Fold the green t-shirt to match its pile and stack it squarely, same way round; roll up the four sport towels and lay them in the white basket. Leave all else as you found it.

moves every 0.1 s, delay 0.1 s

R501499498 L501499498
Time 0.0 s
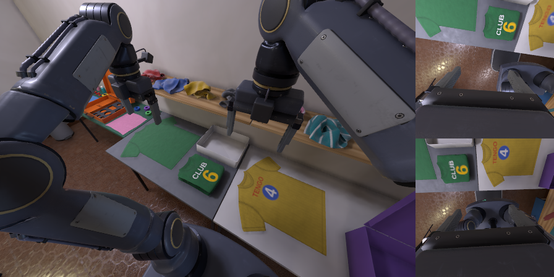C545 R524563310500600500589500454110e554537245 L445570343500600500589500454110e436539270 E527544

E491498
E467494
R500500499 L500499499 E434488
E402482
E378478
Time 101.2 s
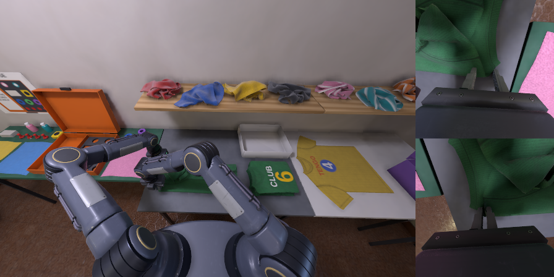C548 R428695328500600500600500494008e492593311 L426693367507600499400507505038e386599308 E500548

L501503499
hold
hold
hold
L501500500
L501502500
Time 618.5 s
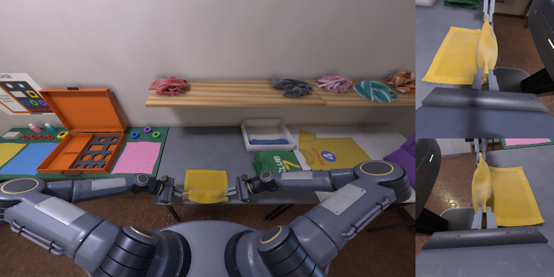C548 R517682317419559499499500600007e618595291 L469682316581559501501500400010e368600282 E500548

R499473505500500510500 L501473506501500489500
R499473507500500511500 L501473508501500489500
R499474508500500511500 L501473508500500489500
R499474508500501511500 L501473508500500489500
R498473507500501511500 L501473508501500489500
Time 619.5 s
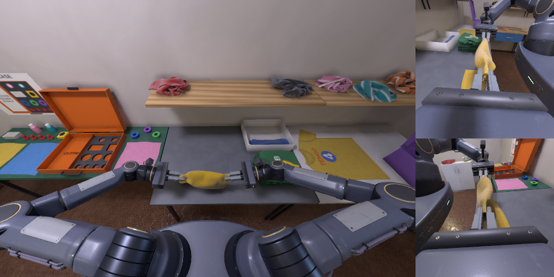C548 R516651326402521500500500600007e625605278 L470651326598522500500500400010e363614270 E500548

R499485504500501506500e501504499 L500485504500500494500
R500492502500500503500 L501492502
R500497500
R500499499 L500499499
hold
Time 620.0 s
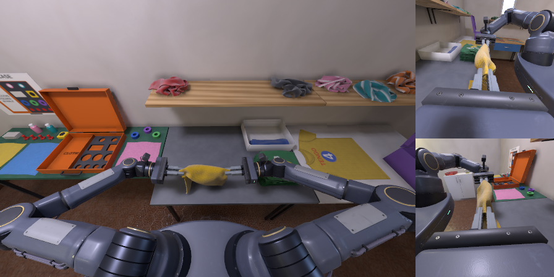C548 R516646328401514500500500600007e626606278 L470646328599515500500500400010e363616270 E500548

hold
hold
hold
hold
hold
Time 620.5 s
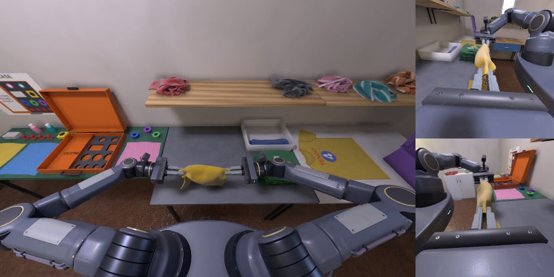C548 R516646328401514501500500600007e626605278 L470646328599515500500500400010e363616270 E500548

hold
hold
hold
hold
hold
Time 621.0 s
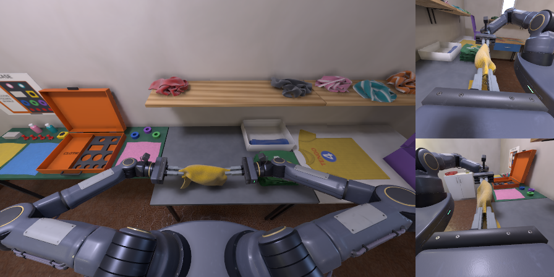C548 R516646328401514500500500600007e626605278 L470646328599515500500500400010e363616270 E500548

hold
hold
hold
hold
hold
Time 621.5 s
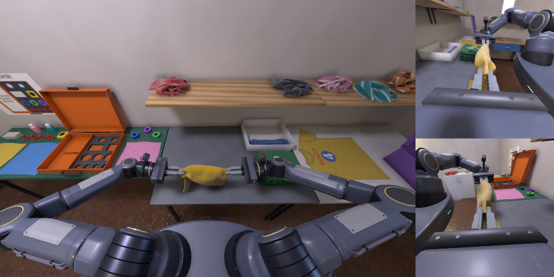C548 R516646328401514500500500600007e626605278 L470646328599515500500500400010e363616270 E500548

hold
hold
hold
hold
hold
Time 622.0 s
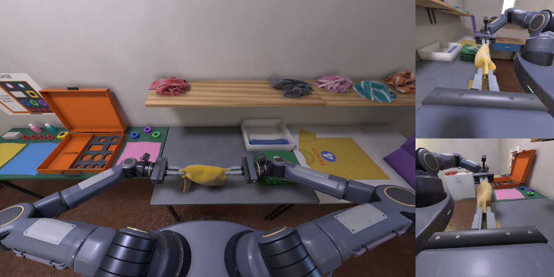C548 R516646328401514500500500600007e626605278 L470646328599515500500500400010e363616270 E500548

hold
hold
hold
hold
hold
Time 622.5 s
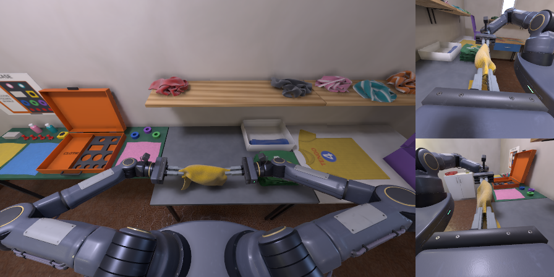C548 R516646328401514500500500600007e626605278 L470646328599515500500500400010e363616270 E500548

hold
hold
hold
hold
hold
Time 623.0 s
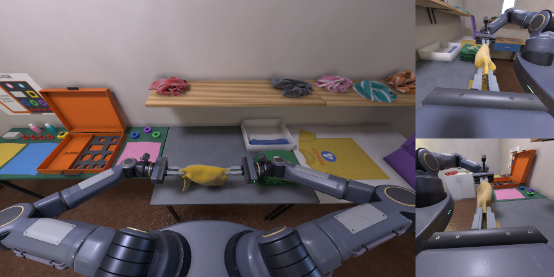C548 R516646328401514500500500600007e626605278 L470646328599515500500500400010e363616270 E500548

hold
hold
R500499499496501501500 L500499499497499499500
R500498500492501501500 L500498500492499499500
R500497500488501501500 L500497500487499499500
R500496501484502501500 L500496501484498499500
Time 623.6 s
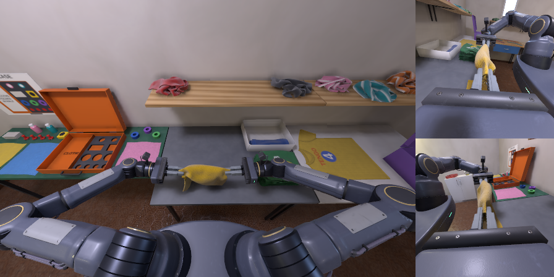C548 R516645328401513500502511599007e625604279 L470645328599514499501489401010e363614271 E500548

R500496500482502500500 L500496501482498499500
R500496500482502500500 L500496501482498499500
R500496501482502501500 L500497501482498499500
R500496501483502501500 L499497500483497499500
R500496501483502501500 L499496500483497499500
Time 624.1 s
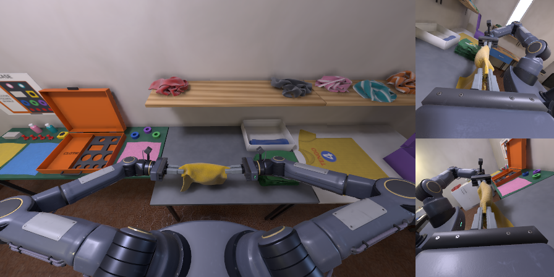C548 R516643329401512500505543590007e623598281 L469643329599512499505457410010e364608273 E500548

R500497500482503501500 L500496500482498498500
R500497500482503501500 L500496501482498498500
R499496501482502501500 L500497501482498499500
R500496501482501501500 L500497501482498499500
R500497500482502501500 L500496501482498499500
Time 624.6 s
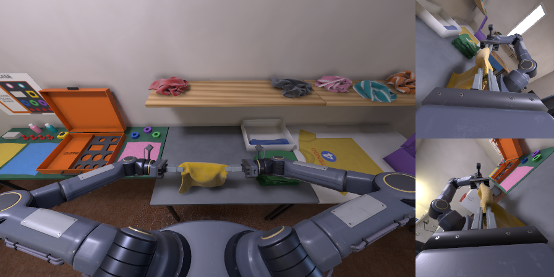C548 R516642330401510500507570571007e621594283 L469642330600510500507430429010e366603275 E500548

R500497500482502501500 L500496500482499499500
R500497500483501501500 L500497500483499499500
R500497501483501501500 L500497501483498499500
R500497501482502501500 L500497500482498499500
R500497500482502500500 L500497500482499500500
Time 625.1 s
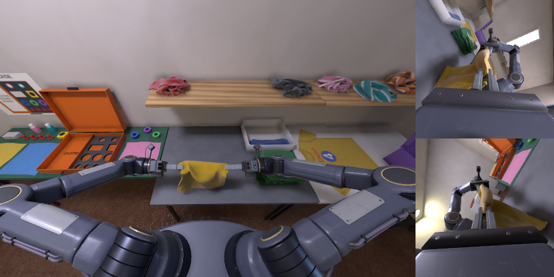C548 R516641331400508500508590543007e619590285 L469640331600508500507410456010e367598278 E500548

R500496499482501501500 L500497500482499499500
R500496500482501501500 L500497501482498499500
R500497501483502501500 L500497500483498499500
R500498500486502501500 L500497500486499499500
R500498499490501500500 L500498500490500500500
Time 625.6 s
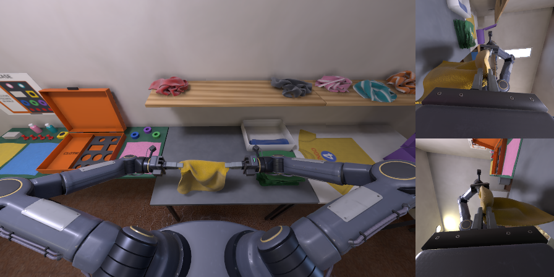C548 R516639331400507501507599515007e616586286 L469639331600507500507401484010e369593279 E500548

R501499499495500500500 L500499499495500500500
hold
hold
L500499499499500500500
hold
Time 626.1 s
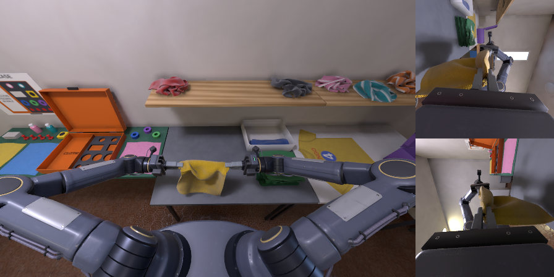C548 R516639331400507500507599509007e616585287 L469639331600507499506401491010e370592280 E500548

hold
hold
hold
hold
hold
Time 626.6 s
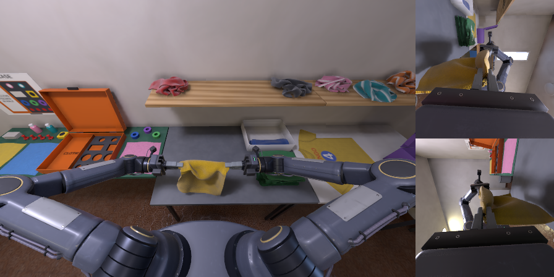C548 R516639331400507500507599509007e616585287 L469639331600507499507401491010e370592280 E500548

hold
hold
hold
hold
hold
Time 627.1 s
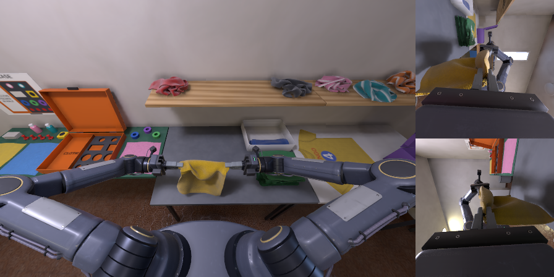C548 R516639331400507500507599509007e616585287 L469639331600507499507401491010e370592280 E500548

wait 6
L500500500500500500510
L501500500500500500508
hold
R500499499
hold
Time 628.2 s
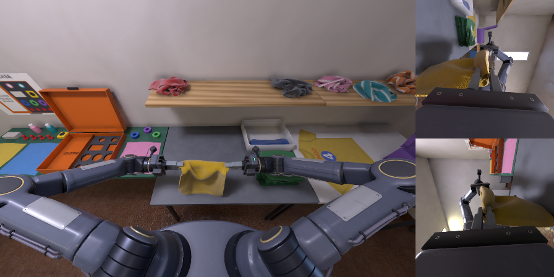C548 R516639331400507500507599509007e616585287 L469639331600507499507401491018e370592281 E500548

hold
hold
hold
hold
hold
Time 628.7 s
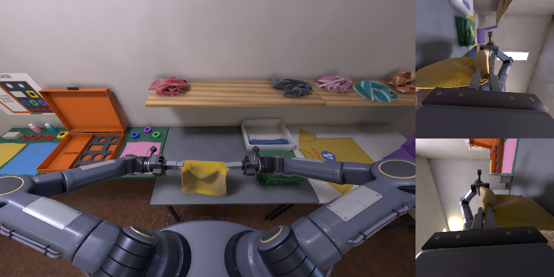C548 R516639331400507500507599509007e616585287 L469639331600507499507401491018e370592281 E500548

hold
hold
hold
hold
hold
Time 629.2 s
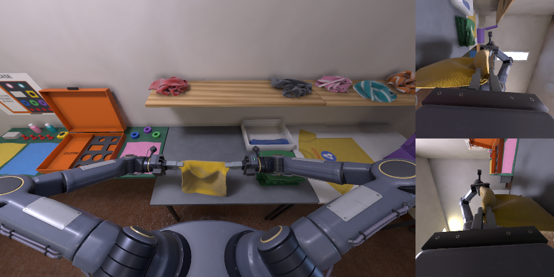C548 R516639331400507500507599509007e616585287 L469639331600507499507401491018e370592281 E500548

hold
hold
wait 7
L499499499501500501491
L499499499501499501491
L500499498500499500491
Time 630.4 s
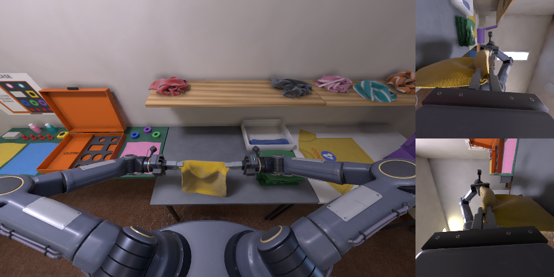C548 R516639331400507500507599509007e616585287 L469639331600507500507401491017e370591280 E500548

L500499498500500500494
L500499499500500500494
L500499499500500500494
hold
L500500499500500500495
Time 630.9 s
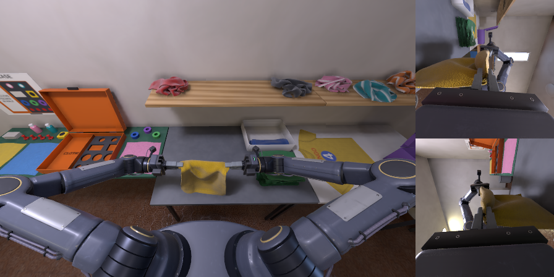C548 R516639331400507500507599509007e616585287 L469639331600507500507401491009e370591280 E500548

L500500499500500500495
L500499499500500500495
hold
hold
hold
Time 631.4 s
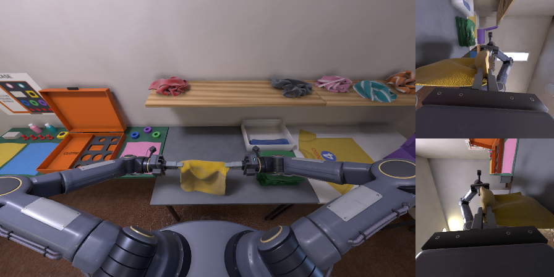C548 R516639331400507500507599509007e616585287 L469639331600507500507401491009e370591280 E500548

hold
hold
hold
hold
hold
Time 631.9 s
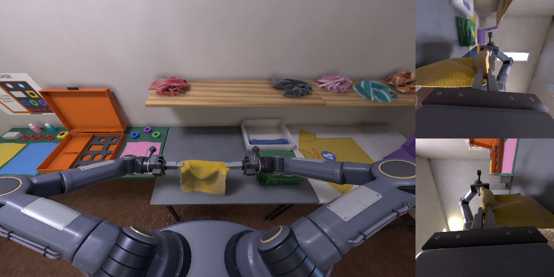C548 R516639331400507500507599509007e616585287 L469639331600507500507401491009e370591280 E500548

hold
hold
hold
R500500499496500500500 L500500499497500500500
R500500500491501500500 L500500500492500500500
R500500500486501500500 L500500500487499500500
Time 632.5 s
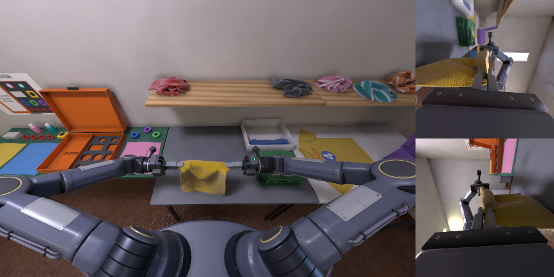C548 R516639331400507500507600507007e615585287 L469639331600507500507400493009e370591280 E500548

R500500500483501500500 L500500500484499500500
R501500500482501500500 L500500500482499500500
R501500500481501500500 L500501500481499499500
R501500500481502501500 L500500500481499499500
R500499500481502501500 L500500500481499500500
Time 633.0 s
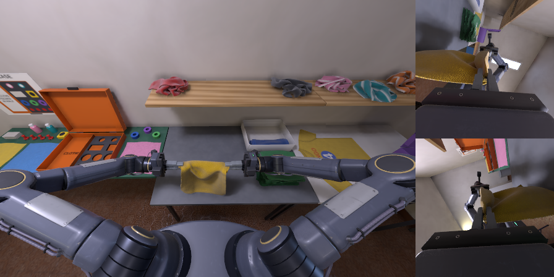C548 R516639332400507500507597476007e613582289 L469639332600506500506403523009e372588283 E500548

R500500499481501500500 L500500500481499500500
R501500499482501500500 L500500499482499499500
R501500500481501500500 L500500499481499499500
R500500500481501500500 L499500499481499500500
R500500500481501500500 L499500500481499500500
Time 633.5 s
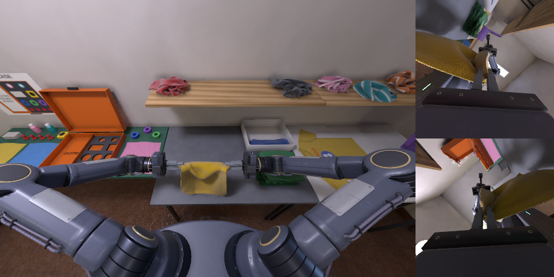C548 R516640332400506500505580441007e610579291 L469640332600505499505419558009e376584286 E500548

R501500499482501501500 L500500500482499500500
R501500499482501501500 L500500499481499500500
R501500499482501500500 L500500499481499500500
R500500499481501500500 L499500499481499499500
R500500499481501500500 L499500499481499499500
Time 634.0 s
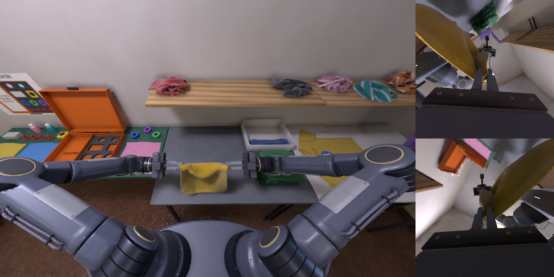C548 R516640332400505500503559419007e608577293 L469640332600505499504441580009e378581288 E500548

R501499499482501500500 L500499499482499500500
R501499499481501500500 L500499499481499500500
R501500499481501501500 L500499499481499500500
R501500500481501501500 L499500500481499500500
R500499499482501500500 L499500500482499500500
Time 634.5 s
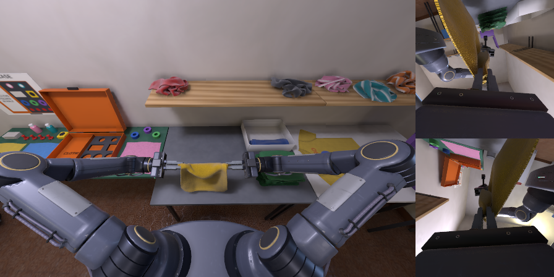C548 R517640332400504500501523403007e605576295 L469640332600504499502475597009e381578290 E500548

R500499499481501500500 L499500499481499499500
R501499499481501500500 L499499499481499499500
R501499499482501500500 L500499499482500500500
R501500499485501500500 L500499499485500500500
R500500499490500500500 L500500499489499500500
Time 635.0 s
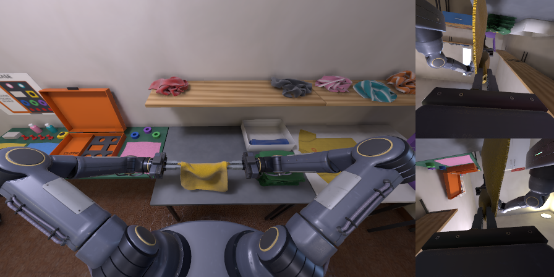C548 R517640332400504501499492400007e603574296 L468640332600504499501506600009e383577292 E500548

R500500499495500500500
L499500499498500500500
R501499499 L499499499
L500499499
hold
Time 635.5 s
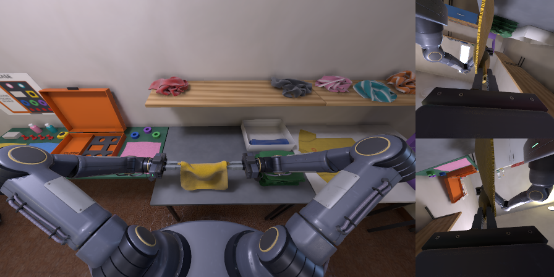C548 R517640332400504501499482402007e602574296 L468640333600503499500517599009e384576292 E500548

hold
hold
hold
hold
hold
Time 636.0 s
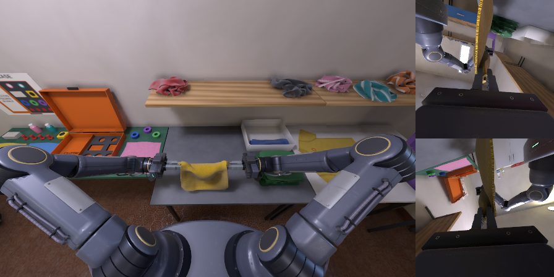C548 R517640332400504501499482402007e602573296 L468640333600503499500516599009e384576292 E500548

hold
hold
hold
hold
hold
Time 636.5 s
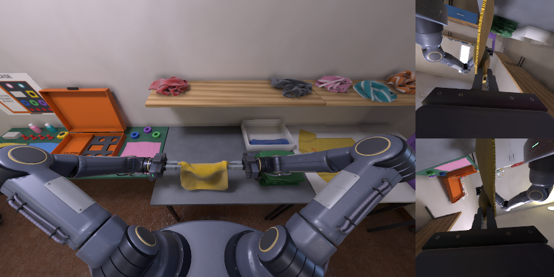C548 R517640332400504501499482402007e602573296 L468640333600503499500516599009e384576292 E500548

hold
hold
hold
hold
hold
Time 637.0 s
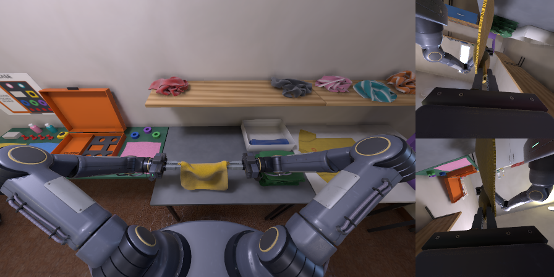C548 R517640332400504501499482402007e602573296 L468640333600503499500516599009e384576292 E500548

hold
hold
hold
hold
hold
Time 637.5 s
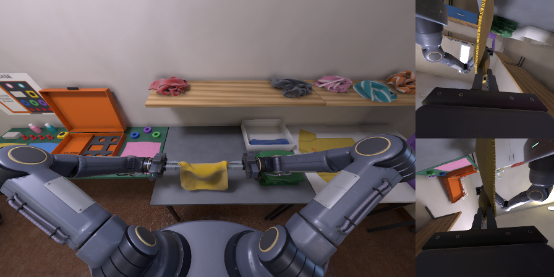C548 R517640332400504501499482402007e602573296 L468640333600503499500516599009e384576292 E500548

hold
hold
hold
hold
hold
hold
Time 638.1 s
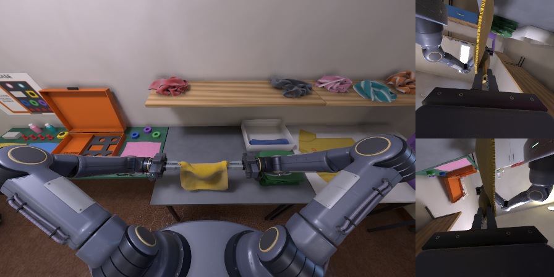C548 R517640332400504501499482402007e602573296 L468640333600503499500516599009e384576292 E500548

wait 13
R500500501496500500500 L499500501496500500500
R500500502491500500500 L499500503491500500500
R500500505486501500500 L499500505486499501500
R500500506483501500500 L500500506483499501500
R500501507482501500500 L500501506481499500500
